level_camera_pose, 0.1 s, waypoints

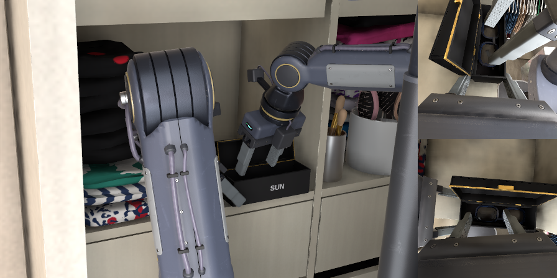R 101 390 1031, -21 91 36, 82 -5 58, 64. L 48 441 1011, 61 73 30, 44 0 -90, 67. Camera 460, 1 32 95, 100 -3 0
R525598508479591536582495558064 L512610503561573530544500410067

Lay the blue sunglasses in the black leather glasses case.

R540593498476587543582494557064 L507603498552582525544500410067
